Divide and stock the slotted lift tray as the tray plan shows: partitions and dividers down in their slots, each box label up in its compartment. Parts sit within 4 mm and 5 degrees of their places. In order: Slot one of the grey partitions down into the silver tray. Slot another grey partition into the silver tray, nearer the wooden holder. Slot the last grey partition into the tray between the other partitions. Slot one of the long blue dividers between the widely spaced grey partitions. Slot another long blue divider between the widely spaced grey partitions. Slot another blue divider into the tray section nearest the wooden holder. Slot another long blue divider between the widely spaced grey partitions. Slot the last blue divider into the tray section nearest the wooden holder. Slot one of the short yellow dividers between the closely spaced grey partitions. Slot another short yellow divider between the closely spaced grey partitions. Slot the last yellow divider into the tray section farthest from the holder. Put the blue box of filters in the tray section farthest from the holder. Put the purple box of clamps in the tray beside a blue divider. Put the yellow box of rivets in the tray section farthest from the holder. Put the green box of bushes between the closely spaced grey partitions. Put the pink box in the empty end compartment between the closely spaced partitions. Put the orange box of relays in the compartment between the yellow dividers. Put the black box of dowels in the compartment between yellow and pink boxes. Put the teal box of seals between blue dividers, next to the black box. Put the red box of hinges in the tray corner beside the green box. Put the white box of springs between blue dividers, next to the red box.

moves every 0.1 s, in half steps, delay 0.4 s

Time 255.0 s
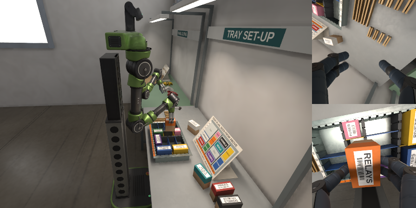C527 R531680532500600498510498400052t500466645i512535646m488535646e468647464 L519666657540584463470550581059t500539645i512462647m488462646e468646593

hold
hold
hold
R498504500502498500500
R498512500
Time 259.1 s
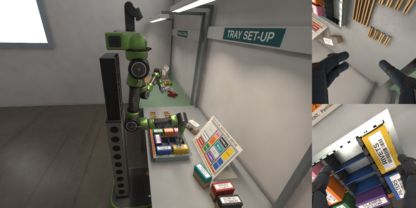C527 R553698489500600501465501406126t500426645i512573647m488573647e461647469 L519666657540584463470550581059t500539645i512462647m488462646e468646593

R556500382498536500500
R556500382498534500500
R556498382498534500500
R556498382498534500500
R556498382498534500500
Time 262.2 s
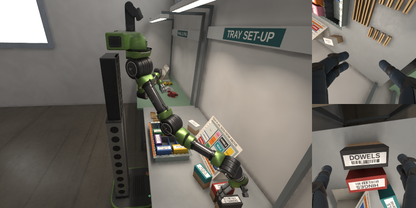C527 R606700381500600500401500490126t500426646i512573646m488573647e522625431 L519666656540584463470550581059t500539645i512462647m488462646e468646593

R496538500500502500500t500505500m500495500
R496522500t500505500i500495500m500495500
R496508502t500504500i500495500m500496500
R498500502t500504500i500495500m500496500
Rt500504500i500500499m500496500
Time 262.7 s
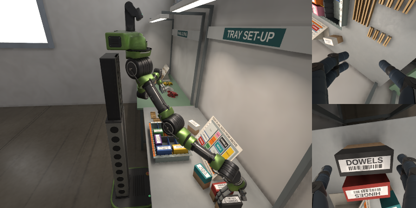C527 R606710381500600500401500490125t500428646i512570647m488571647e525621428 L519666656540584463470550581059t500539645i512462647m488462646e468646593

Rt500503501i500497501m500498501
Rt500511502i500490502m500492502
Rt500519503i500483503m500485503
Rt500521503i500481503m500482503
Rt500521502i500480502m500481502
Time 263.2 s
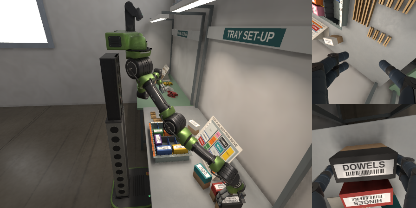C527 R606712381500600500400500491115t500433645i512566646m488566647e526620428 L519666656540584463470550581059t500539645i512462647m488462646e468646593

Ri500480502
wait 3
R498496502
hold
hold
R498454500
R498412500
R496382500
R494378505500498500500
R488382521500496500500
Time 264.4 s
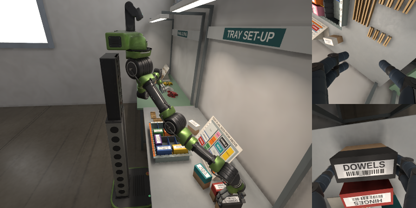C527 R606710381500600500400500491110t500437646i512564647m488564647e525621429 L519666656540584463470550581059t500539645i512462647m488462646e467646593

R483396539500490502500
R471426566500478502500
R463452589500466502500
R455476609502460500500
R452488619502456500500
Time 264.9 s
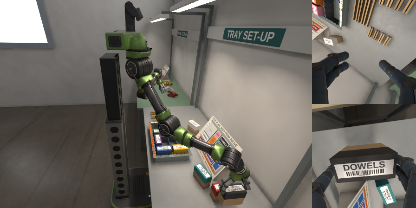C527 R604684384500600499401500488110t500437646i512564647m488564647e518629435 L519666656540584463470550581059t500539645i512462647m488462646e467646593

R450496622502456500500
R448496622500456502500
R448498622502456502500
R450498622502456502500
R450498624502456500500
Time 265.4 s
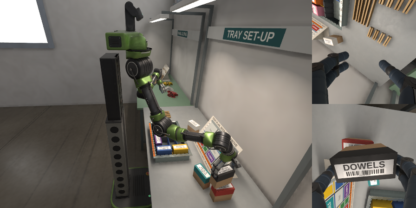C527 R595678407501600499409500459110t500437646i512564647m488564647e507639447 L519666656540584463470550581059t500539645i512462647m488462646e468646593

R450498622502456500500
R450498622502456500500
R450496622502456502500
R450496622502456502500
R450498622502456500500
